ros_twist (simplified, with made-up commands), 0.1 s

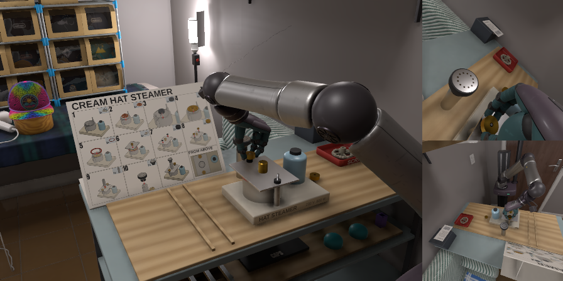R 609 113 129, 1 0 -100, 8 -100 0, 21, tips 14 28 124, 24 63 125, 6 64 125, -11 43 56, -22 42 51. Base. Camera -161 690 586, 79 -47 -40, -52 -86 -2

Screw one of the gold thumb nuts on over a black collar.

twist: {linear: {x: 0.004, y: 0.000, z: 0.000}, angular: {x: 0.01, y: -0.01, z: -0.65}}
gripper: {position: 0.006}
thumb: {thumb_x: 0.000, thumb_y: 0.000, thumb_z: 0.000}
index: {index_x: 0.000, index_y: 0.000, index_z: 0.000}
middle: {middle_x: 0.000, middle_y: 0.000, middle_z: 0.000}
ring: {ring_x: 0.000, ring_y: 0.000, ring_z: 0.000}
little: {little_x: 0.000, little_y: 0.000, little_z: 0.000}
cmd_vel: {linear: {x: 0.000, y: 0.000}, angular: {z: 0.00}}
